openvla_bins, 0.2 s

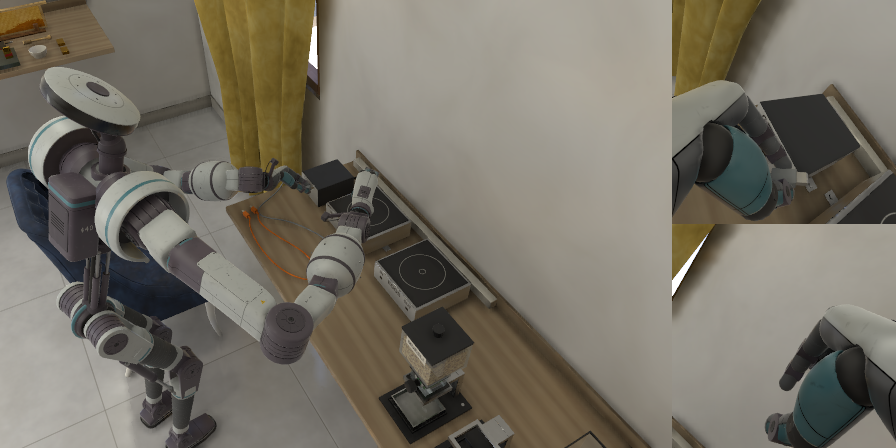R 104 -132 1954, 18 -13 98, 28 -94 -18, 16, tips 21 32 153, 23 83 155, 9 54 93. L -111 -137 2207, 83 40 38, 14 51 -85, 0, tips 16 -44 152, 24 -74 155, 9 -56 79. Base. Camera 1561, 0 -72 -70

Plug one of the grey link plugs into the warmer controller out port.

128 128 128 128 128 128 34 128 128 128 128 128 128 128 128 128 113 135 148 144 110 112 1 128 127 128 128 128 128 128 128 128 128 128 128
